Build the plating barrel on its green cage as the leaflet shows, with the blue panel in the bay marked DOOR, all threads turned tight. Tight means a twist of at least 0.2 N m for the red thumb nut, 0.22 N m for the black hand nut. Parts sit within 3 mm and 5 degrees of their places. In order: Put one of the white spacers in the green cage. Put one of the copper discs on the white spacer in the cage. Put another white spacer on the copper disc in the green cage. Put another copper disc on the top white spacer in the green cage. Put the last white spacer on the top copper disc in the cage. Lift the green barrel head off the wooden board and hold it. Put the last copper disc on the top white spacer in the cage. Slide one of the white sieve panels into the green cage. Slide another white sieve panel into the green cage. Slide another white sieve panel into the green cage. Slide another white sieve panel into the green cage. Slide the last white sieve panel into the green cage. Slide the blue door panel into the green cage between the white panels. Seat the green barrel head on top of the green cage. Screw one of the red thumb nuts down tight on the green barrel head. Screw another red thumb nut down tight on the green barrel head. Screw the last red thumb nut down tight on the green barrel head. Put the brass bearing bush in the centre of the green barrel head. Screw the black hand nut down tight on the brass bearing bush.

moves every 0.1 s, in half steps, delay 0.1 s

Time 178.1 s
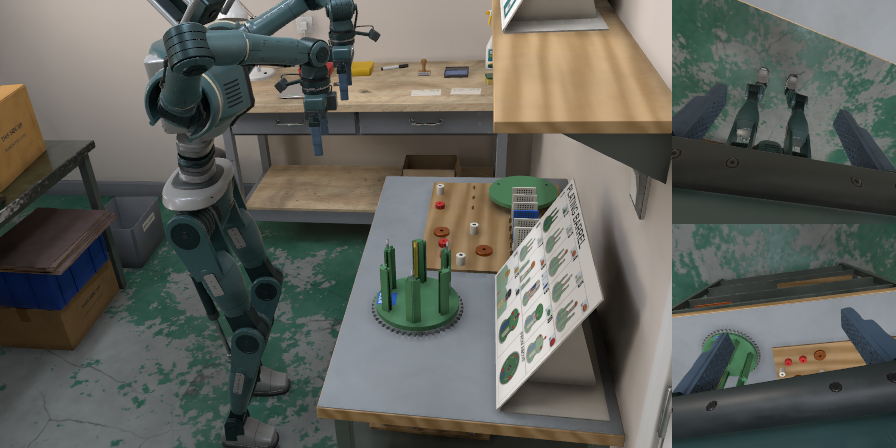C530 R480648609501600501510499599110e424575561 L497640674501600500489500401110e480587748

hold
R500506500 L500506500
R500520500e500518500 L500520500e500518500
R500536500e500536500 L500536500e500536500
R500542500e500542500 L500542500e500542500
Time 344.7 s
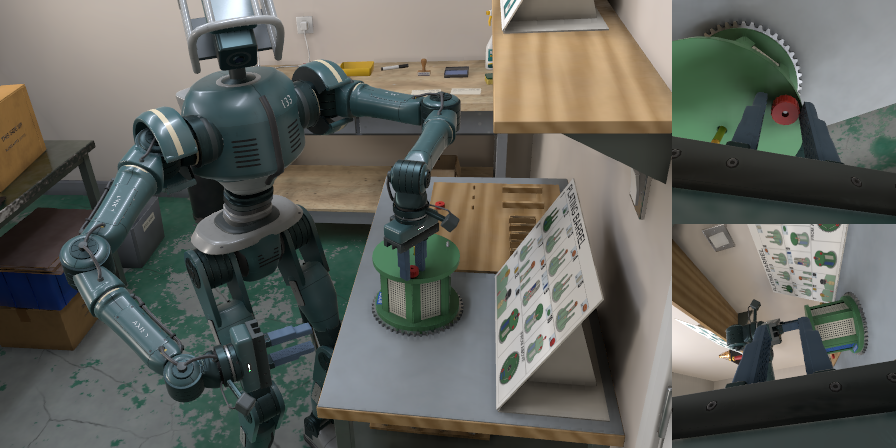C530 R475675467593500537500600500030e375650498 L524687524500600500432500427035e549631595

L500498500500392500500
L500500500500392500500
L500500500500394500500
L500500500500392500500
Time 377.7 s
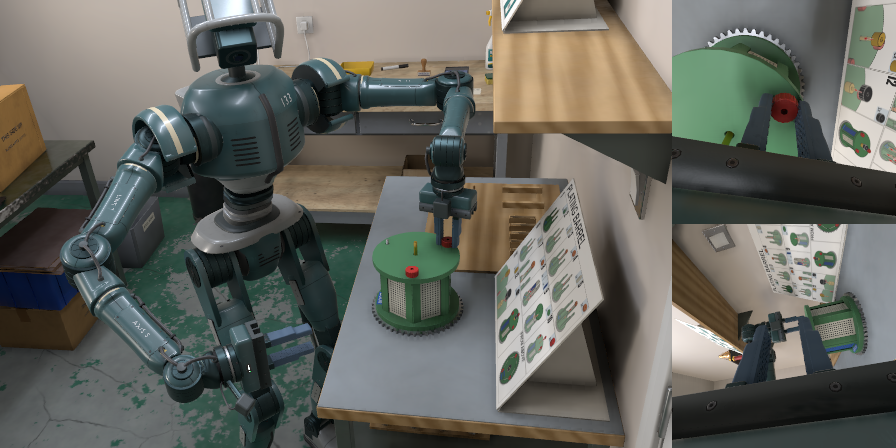C530 R475676467593500537500600501030e375650498 L546686548500600499582500443025e561628622

L503500503500606500500e499494503
L503500503500608500500
L503500503500608500500
L503500503500608500500
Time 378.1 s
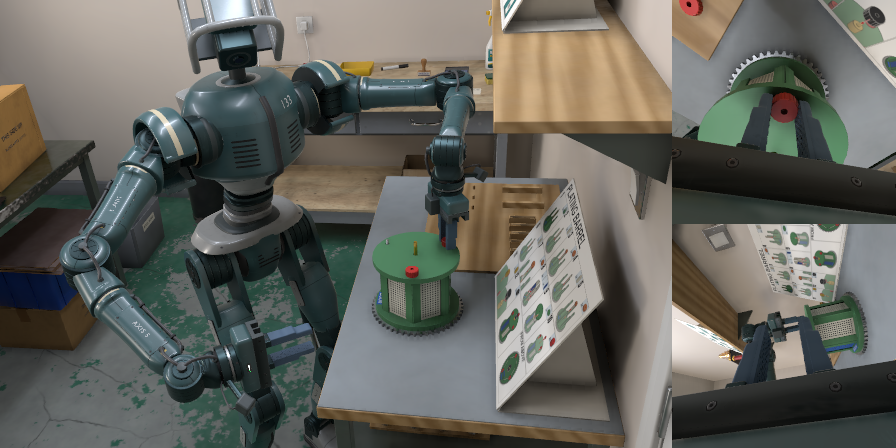C530 R475675467593500537500600501030e375650498 L546686548500600499504499400025e561628622

L503500501500608500500
L503500501498608501500
L503500501498608501500
L503500501500608500500e500496500
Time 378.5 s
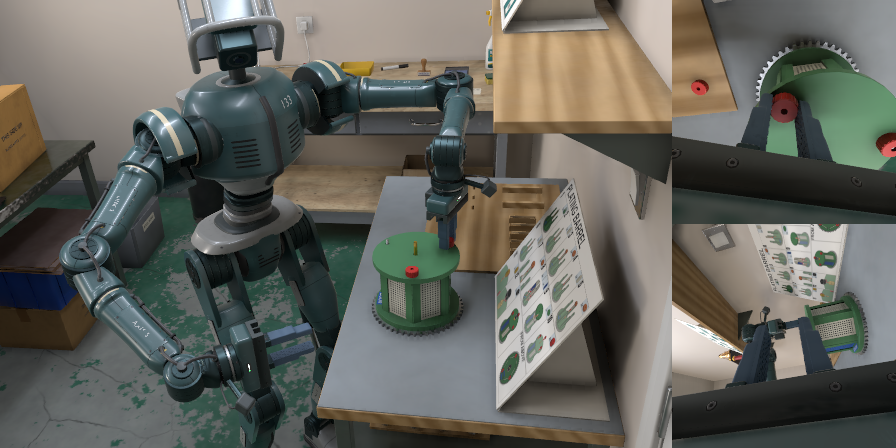C530 R475675467593500537500600500030e375650498 L546686548500600499437499422025e561629622

L503500501500608500500
L502500499498602501510
L502500499498562501500
L500500500500520500500
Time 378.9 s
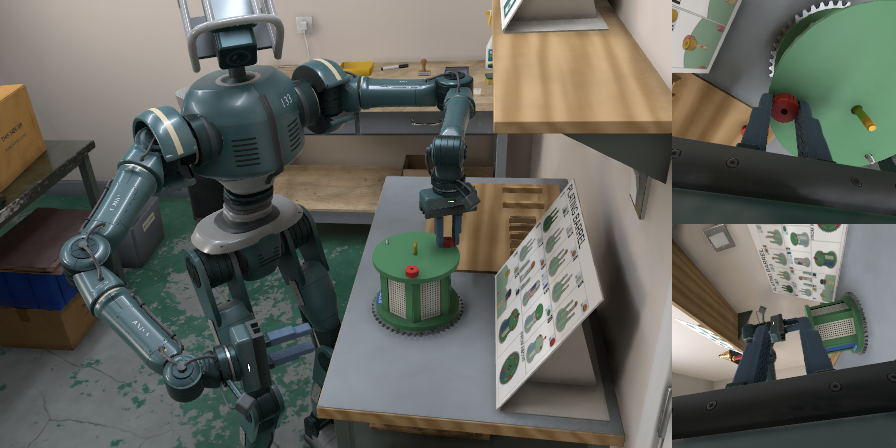C530 R475675467593500537500600500030e375650498 L546686548500600499400500497031e561629622

hold
L500500500500492500500
L500500500500454500500
L500500500500414500500
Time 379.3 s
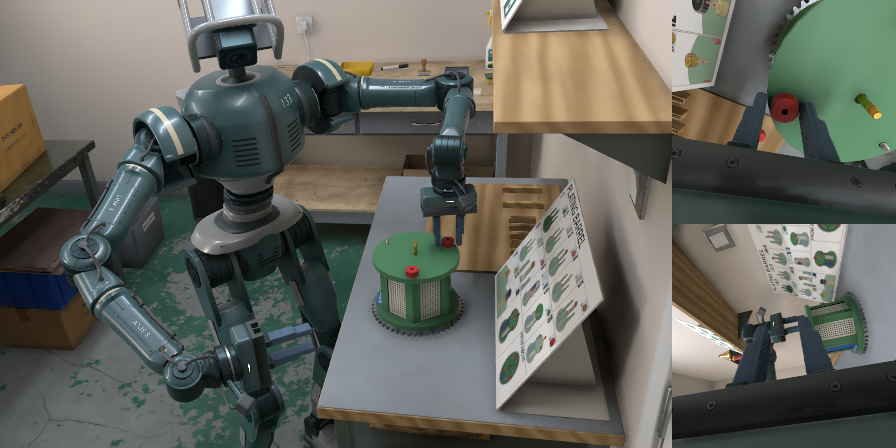C530 R475675467593500537500600500030e375650498 L546686548500600499400500498035e561629622

Re499500498 L500500500500396500500e500494500
L500500500500392500500
L500500500500392500500
L500500500500394500500
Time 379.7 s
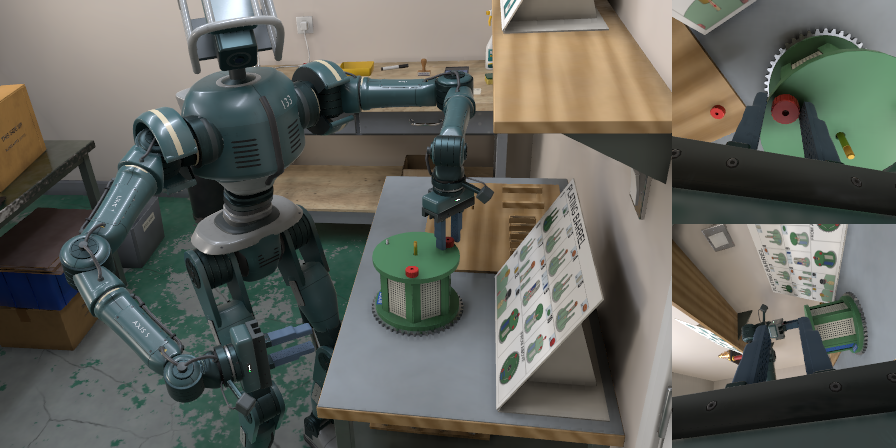C530 R475676467593500537500600500030e375650497 L546686548500600499434499425035e561628622

L500500500500392500500
L500500500500392500500
L500500500500392500500e499492498
L500500500500392500500
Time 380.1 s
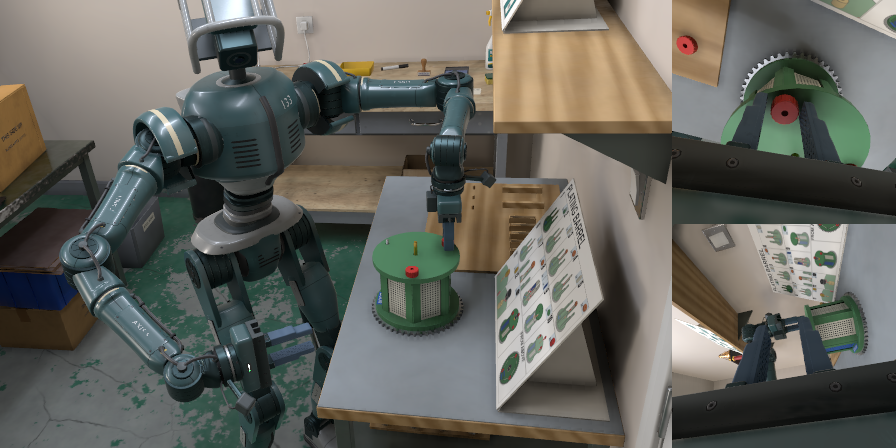C530 R475675467593500537500600500030e375650497 L546687548500600499510499401035e561628622

L500500500500394500500
L500500500500394500500
L500500500500392500500
L500500500500392500500
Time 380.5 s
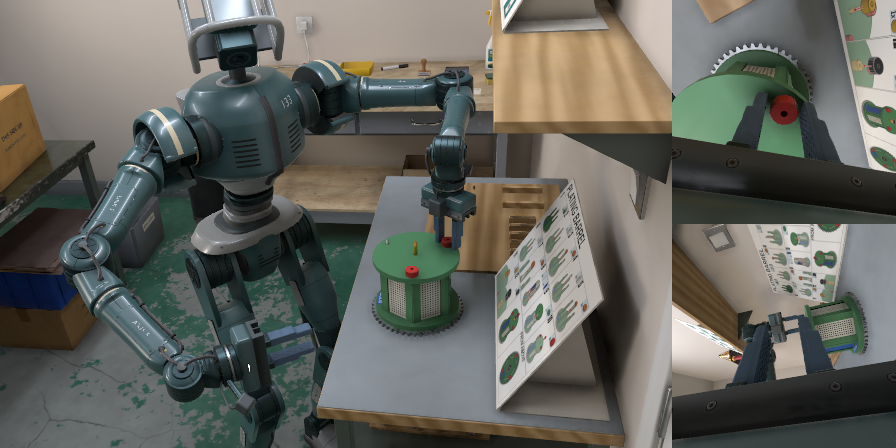C530 R475675467593500537500600500030e375650498 L546686548500600499573499432035e561628622

L500500500500394500500e500496500
L500500500500392500500
L500500500500392500500
L500500500500390500500
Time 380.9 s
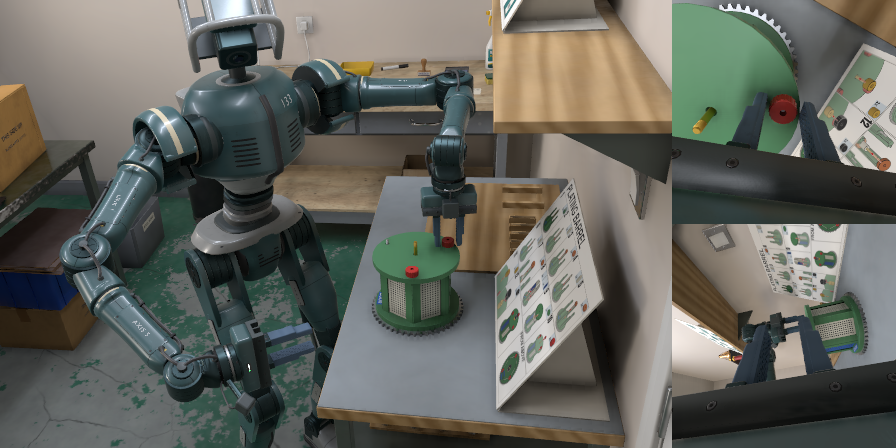C530 R475675467593500537500600500030e375649498 L546686548500600499598500517035e561628622

Re499500498 L500500500500392500500e501494502
L500500500500392500500
L500498500500392500500
L500498500500392500500
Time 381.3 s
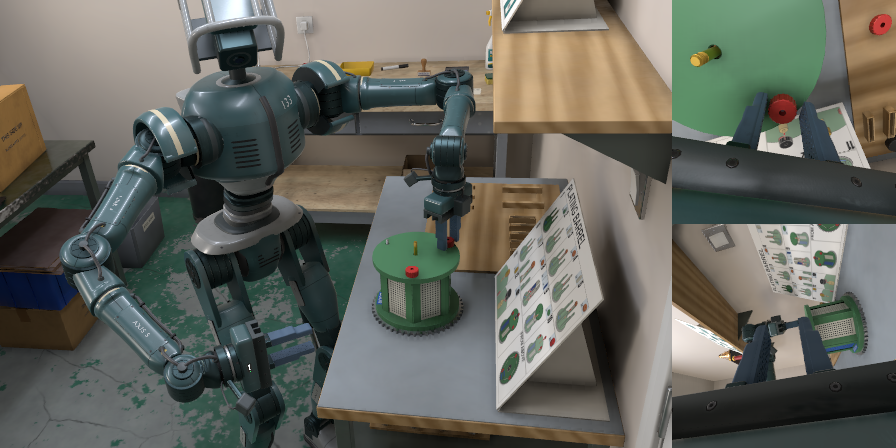C530 R475676467593500537500600501030e375650497 L546687548500600499563501578035e561627622

L500502500500392500500
L500502500500392500500
L500500500500392500500e499492498
L500500500501392502500
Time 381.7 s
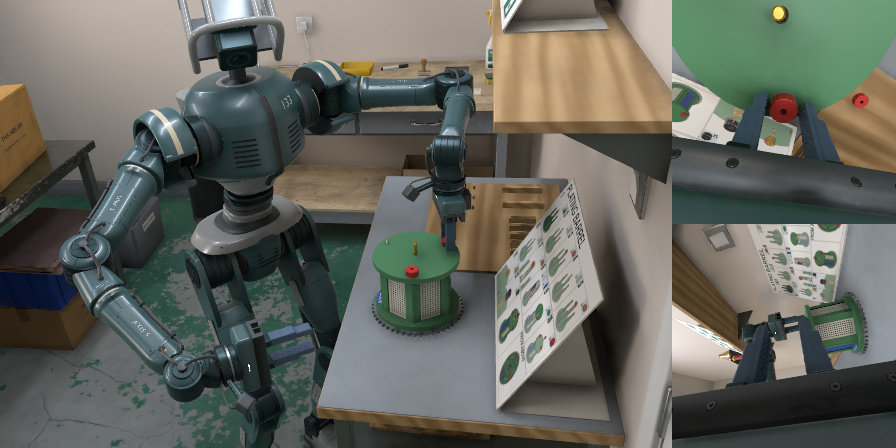C530 R475675467593500537500600500030e375649497 L546687548500600499475501597035e561627622

L500498500501394502500
L500500500500400500500
L500500500500438500500
L498500501500480500500
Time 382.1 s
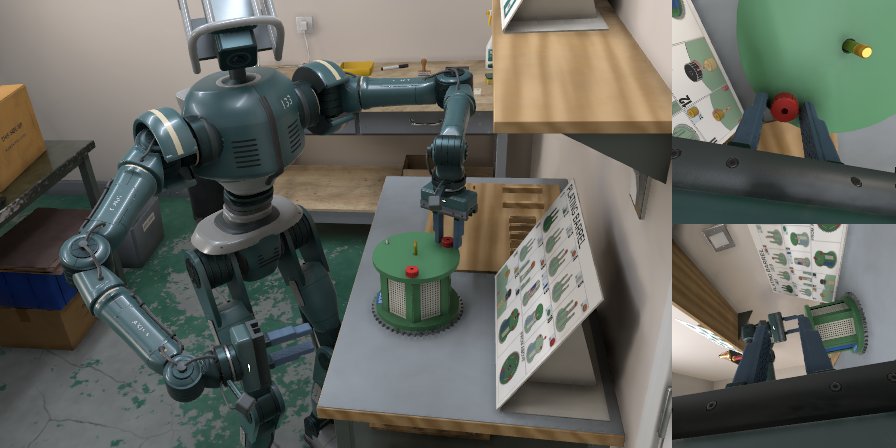C530 R475675467593500537500600500030e375649497 L546686548500600499415501553035e561627622

L500500500
L500500500500500500466
hold
hold
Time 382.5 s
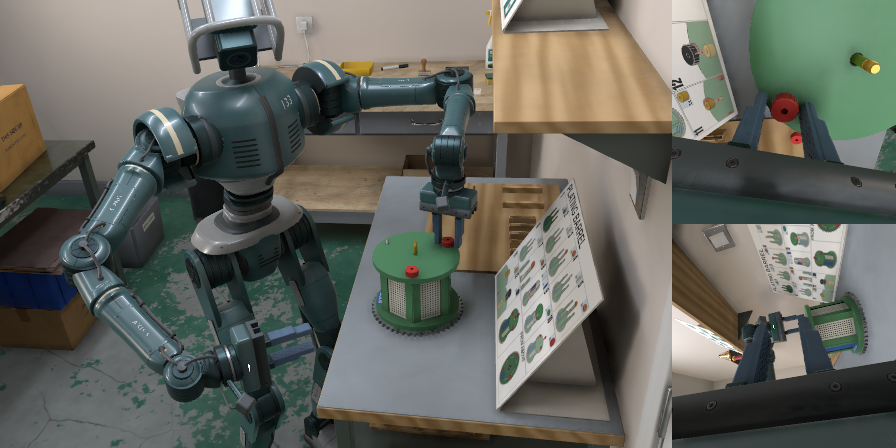C530 R475675467593500537500600500030e375649497 L546686548500600499414500550032e561627622

hold
L500500500500508500500
L500500500500546500500
L500500500500586500500
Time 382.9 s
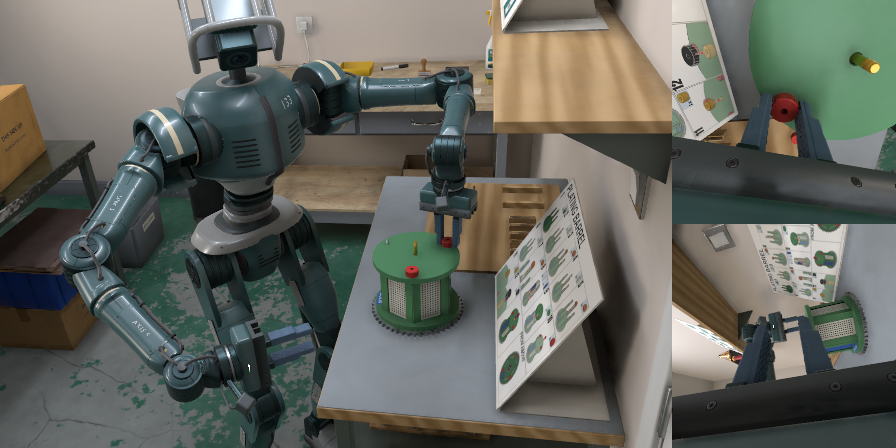C530 R475675467593500537500600500030e375649497 L546686548500600499415500552025e561627622

L500500500500604500500
L500500500500608500500e500498500
L498500501500608500500
L498500501500608500500
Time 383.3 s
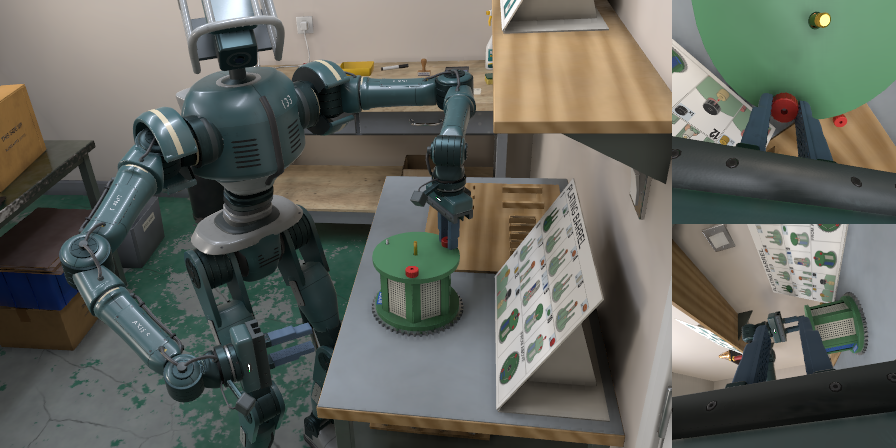C530 R475675467593500537500600500030e375649497 L546686548500600499471501596025e561627622

L498500501500610500500
L499500503500610500500
L499500503500608500500e500498500
Re497508503 L499500503498608501500
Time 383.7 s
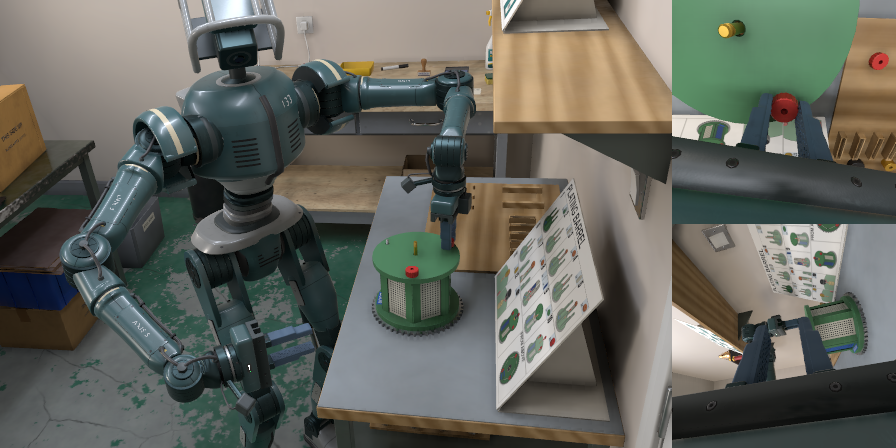C530 R475676467593500537500600501030e375649497 L546686548500600499551501586025e561628622

L499500503498608501500
L499500503500608500500
L500500504500608500500
L500500504500608500500e500498500
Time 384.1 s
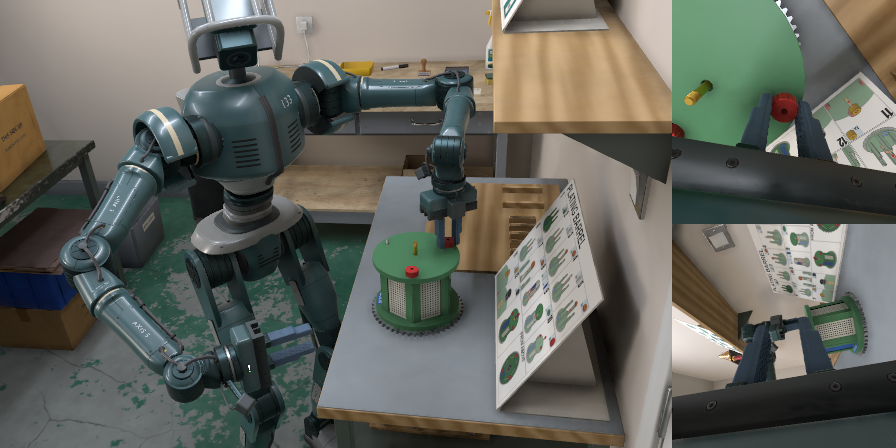C530 R475676467593500537500600501030e375650498 L546687548500600499598500522025e561628622

L502500504500608500500
L502500504500608500500
L502500504499608498500
L502500504499600498500
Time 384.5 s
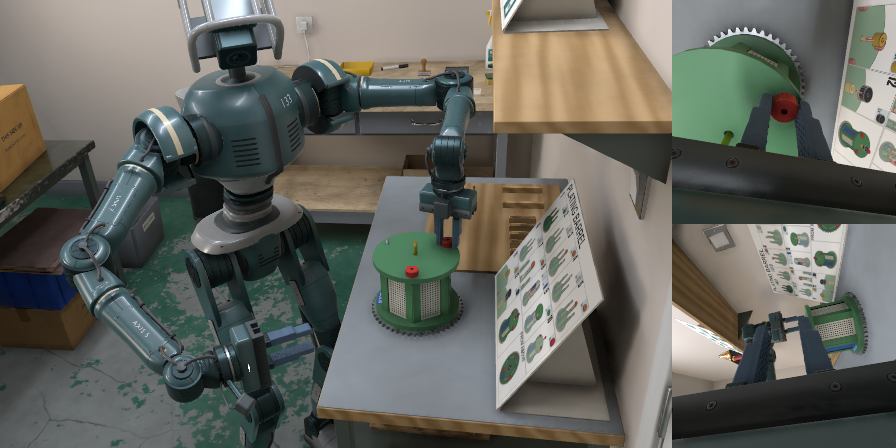C530 R475675467593500537500600500030e375650498 L546687548499600499582500443025e561628622

L503500503500562500500
L503500503
hold
L503500503501500497500
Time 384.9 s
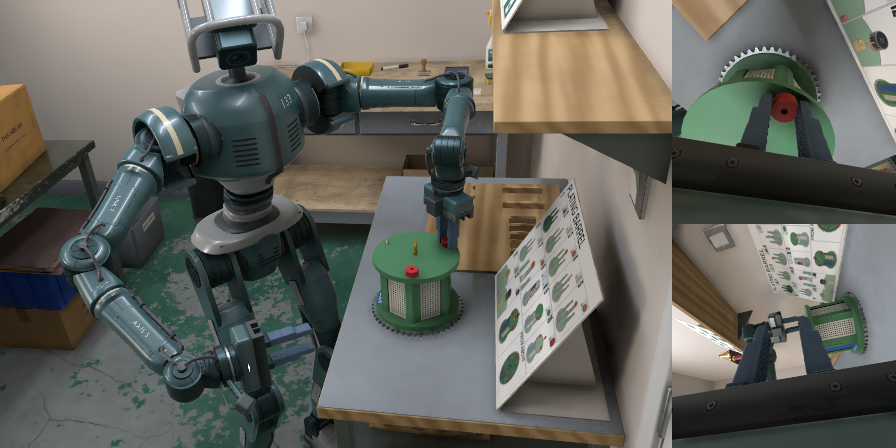C530 R475675467593500537500600500030e375650498 L546687548499600499547499411025e561629622

hold
hold
Re499500498 L503500503500544500500e501494502
L503500503500590500500
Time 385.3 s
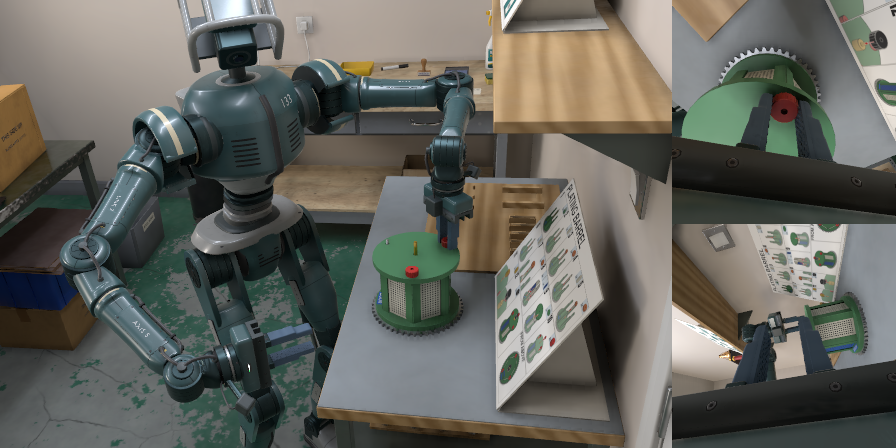C530 R475675467593500537500600500030e375650498 L546687548500600499542499409025e561628622

L503500503499606498500
L503500503499608498500
L503500501500608500500
L503500501500606500500
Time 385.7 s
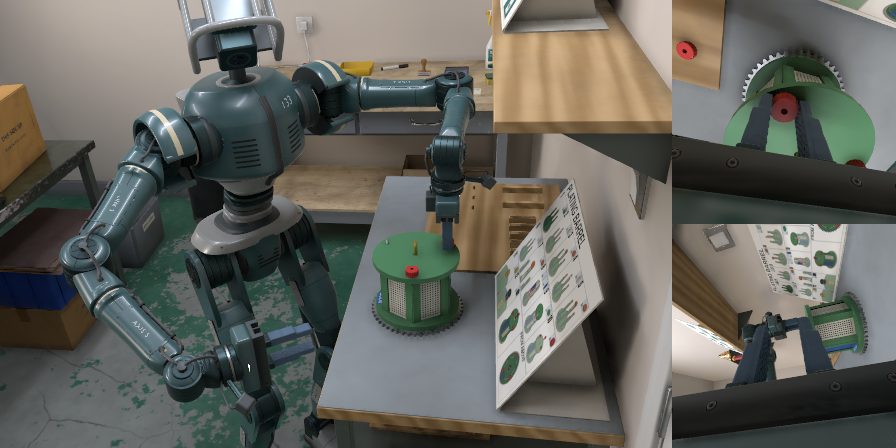C530 R475675467593500537500600500030e375650498 L546687548500600499473499404025e561628622

L503500501499608498500e500496500
L503500501499608498500
L503500501500608500500
L502500499500602500510
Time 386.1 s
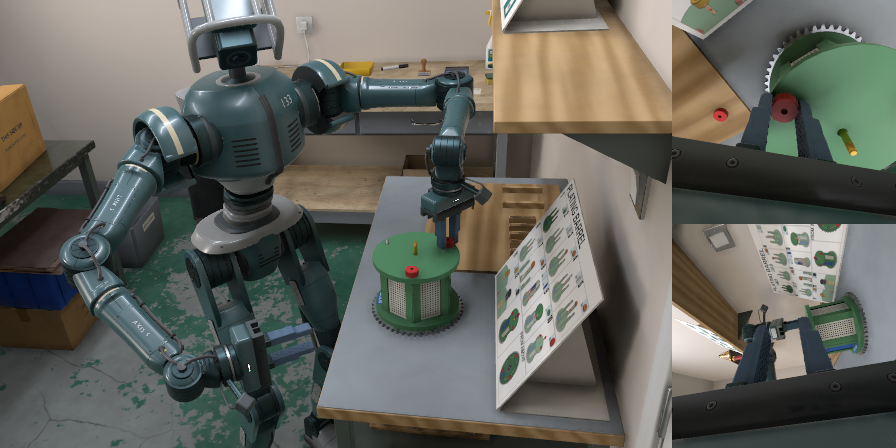C530 R475675467593500537500600500030e375650498 L546687548500600499412499453025e561628622

L502500499500562500500
hold
hold
L498500501500492500500
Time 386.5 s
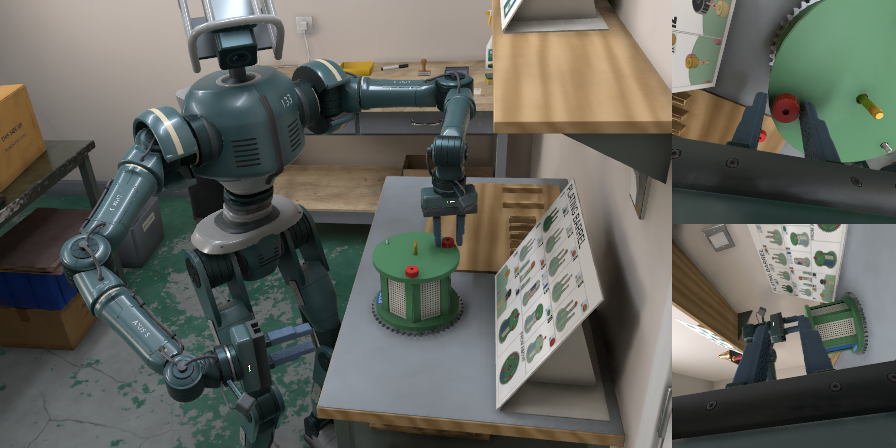C530 R475675467593500537500600500030e375650498 L546687548500600499400500500035e561629622

L500500500500454500500
Re498500501 L500500500500414500500e500494500
L500500500500396500500
L500500500500392500500
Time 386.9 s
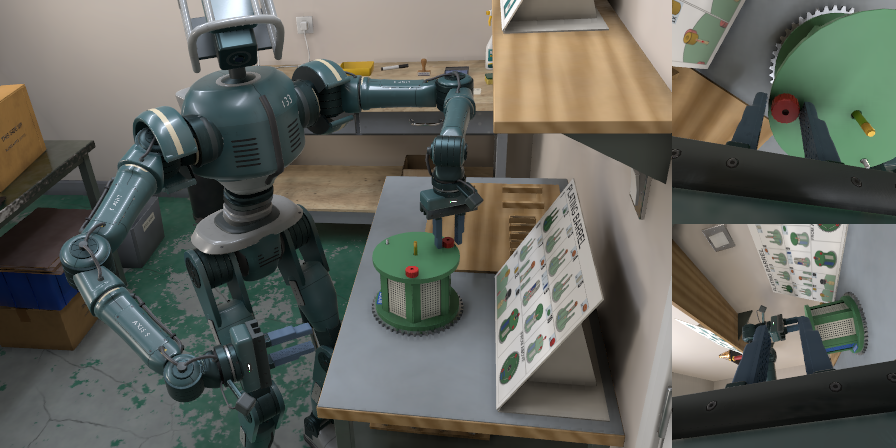C530 R475675467593500537500600500030e375650498 L546687548500600499409500458035e561628622

L500500500500390500500
L500500500500394500500
L500500500500394500500e499496498
L500500500500392500500
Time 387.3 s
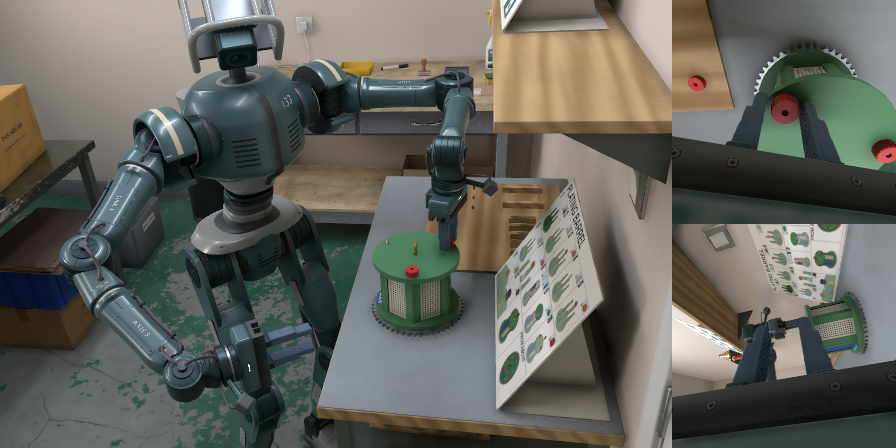C530 R475675467593500537500600500030e375650498 L546687548500600499460499408035e561629622

L500500500500394500500
L500500500500394500500
L500500500500392500500
L500500500500392500500e499492498
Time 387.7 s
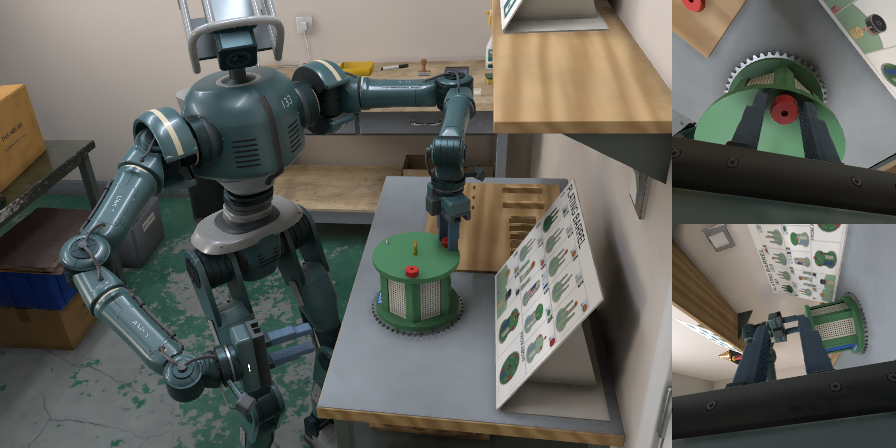C530 R475675467593500537500600500030e375650498 L546687548500600499540499408035e561628622

L500500500500392500500
L500500500500392500500
L500500500500392500500
L500500500500392500500
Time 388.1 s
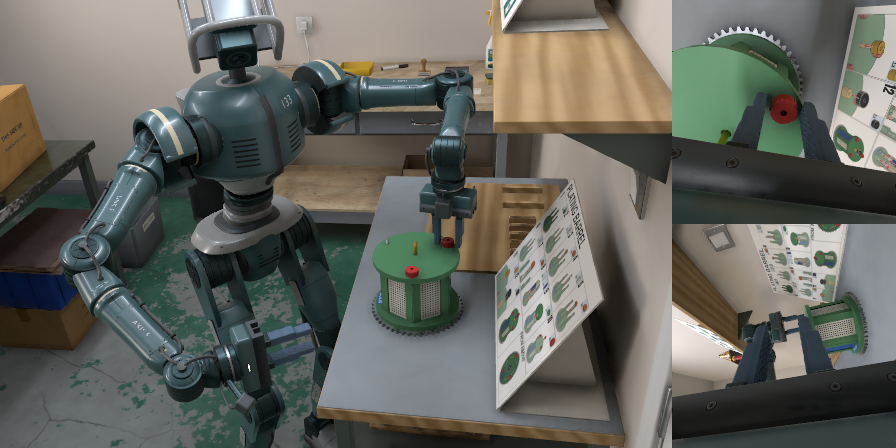C530 R475675467593500537500600500030e375650498 L546687548500600499594500467035e561628622

L500500500500394500500
L500500500500394500500
L500500500500392500500e499494498
L500500500500392500500
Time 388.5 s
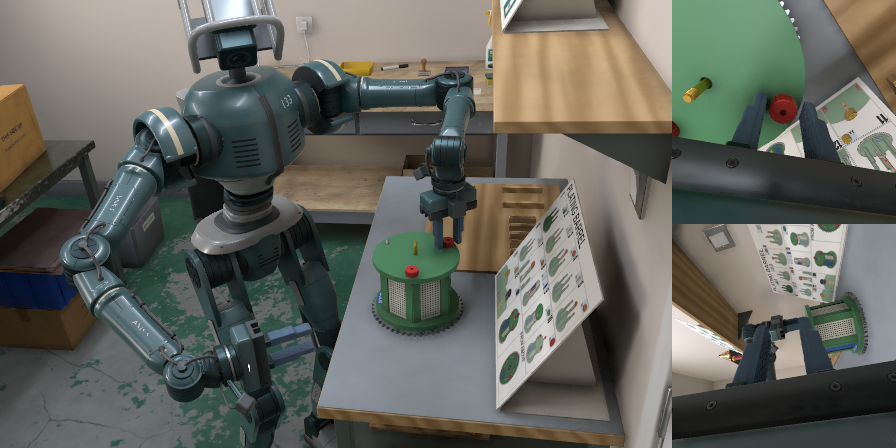C530 R475675467593500537500600500030e375650498 L546687548500600499589500547035e561628622

L500500500500392500500
L500500500500392500500
L500500500500390500500
L500500500500394500500e499492498
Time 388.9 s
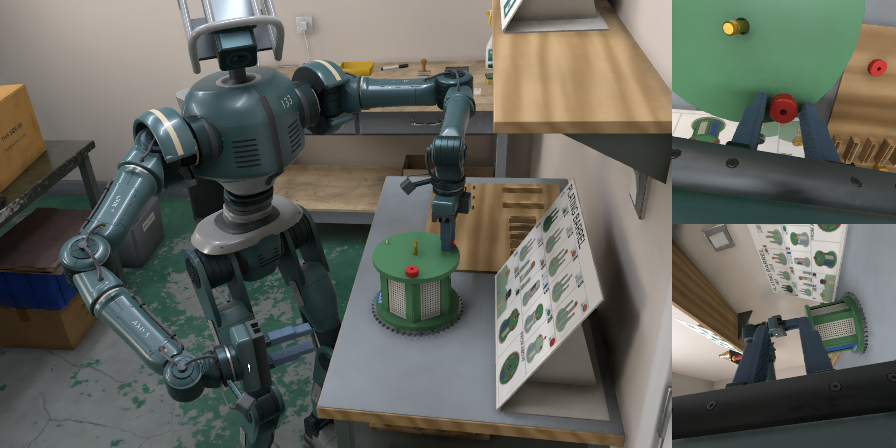C530 R475675467593500537500600500030e375650498 L546687548500600499525501597035e561627622

L500500500501392502500
L500500500501394502500
L500500500500392500500
L500500500500400500500
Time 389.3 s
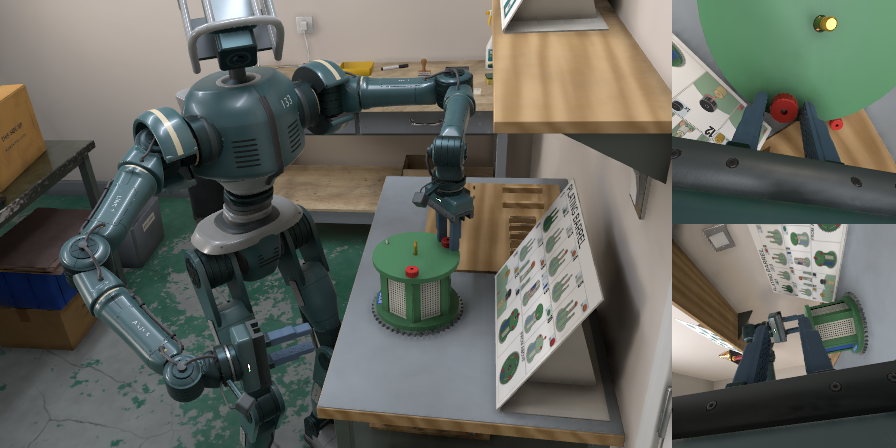C530 R475675467593500537500600500030e375650498 L546687548500600499447500585035e561627622

L500500500500438500500
L500500500500478500500
hold
L500500500500502500465
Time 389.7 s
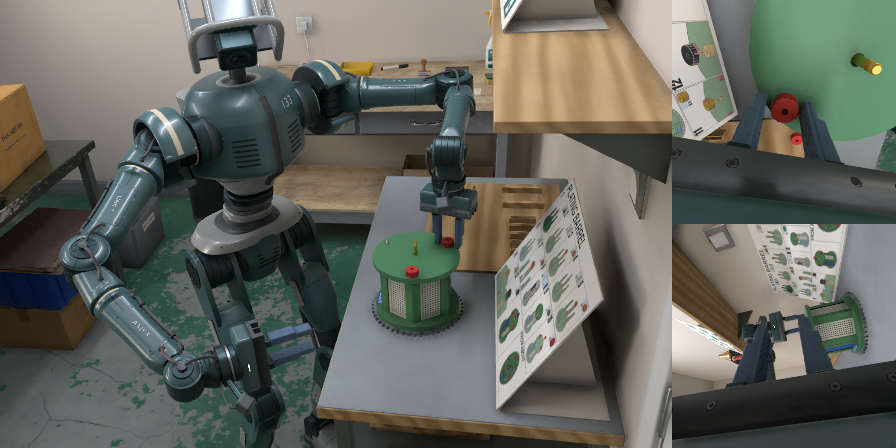C530 R475675467593500537500600500030e375650498 L546687548500600499413501550035e561627622

hold
L500500500500500500500
hold
L500500500500508500500
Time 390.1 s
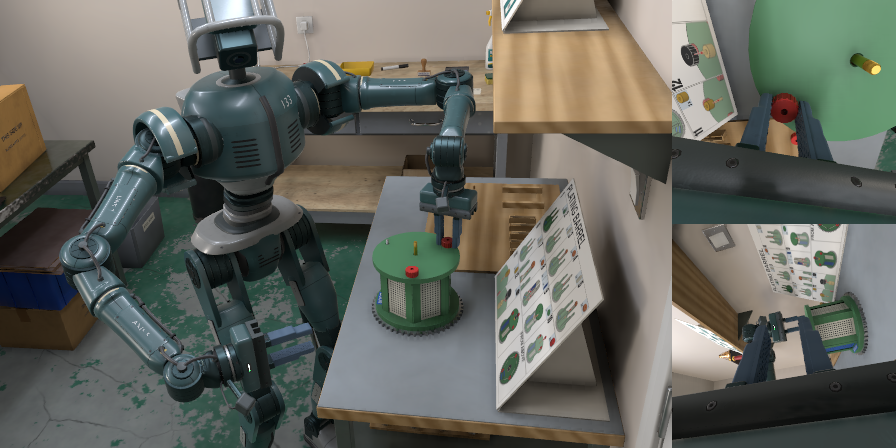C530 R475675467593500537500600500030e375650498 L546687548500600499414500550025e561627622

L500500500500546500500
L500500500500586500500
L500500500500604500500e499494498
L500500500500608500500
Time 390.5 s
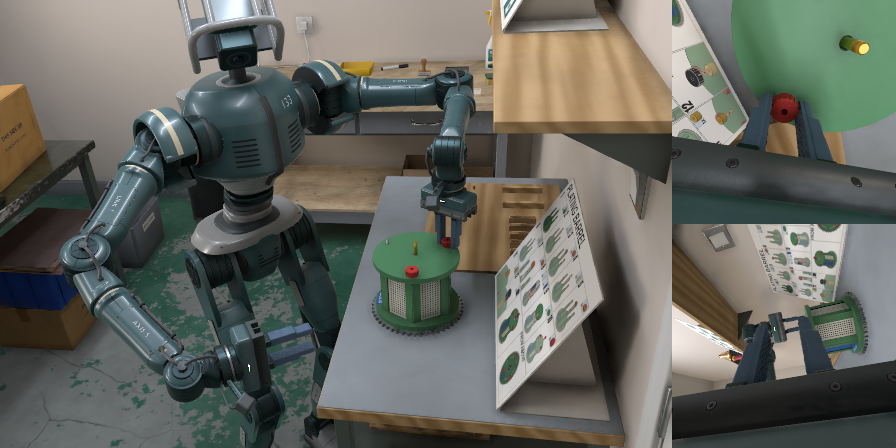C530 R475675467593500537500600500030e375650498 L546687548500600499435501576025e561627622

L500500500500608500500
L498500501500610500500
L498500501500608500500
L499500503500606500500
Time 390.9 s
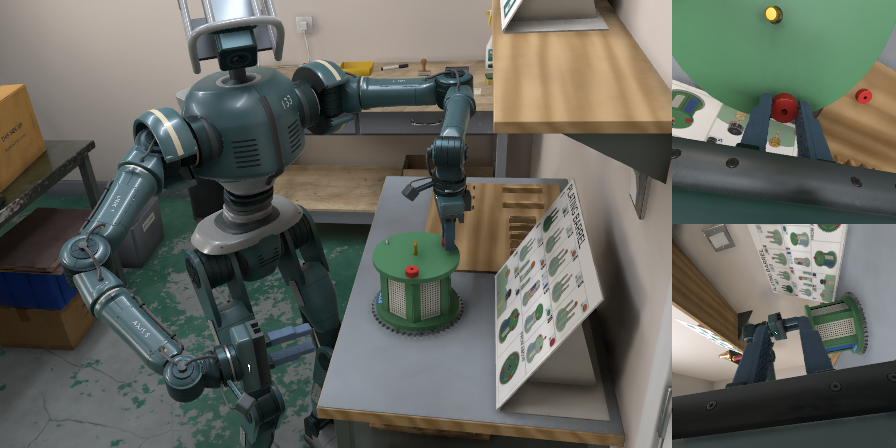C530 R475675467593500537500600500030e375650498 L546687548500600499512501599025e561627622

L499500503498608501500
L499500503498608501500e501498502
L499500503500608500500
L499500503500608500500
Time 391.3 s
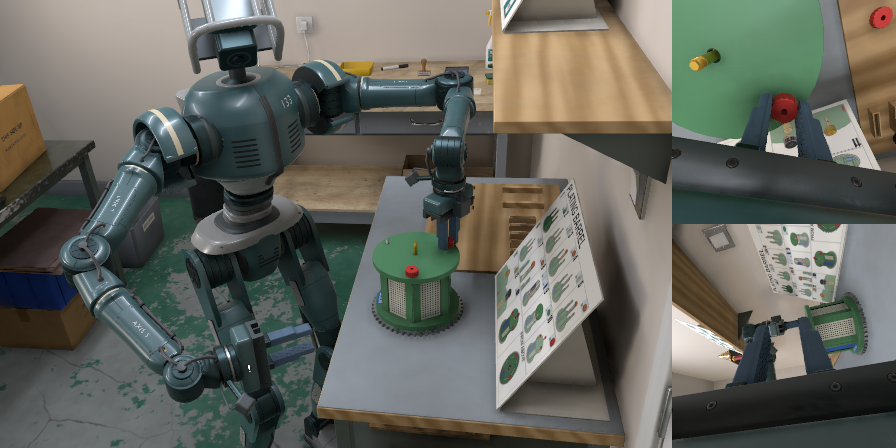C530 R475675467593500537500600500030e375650498 L546687548500600499581501559025e561628622

L500500504500608500500
L502500504500608500500
L502500504500608500500
L502500504500608500500
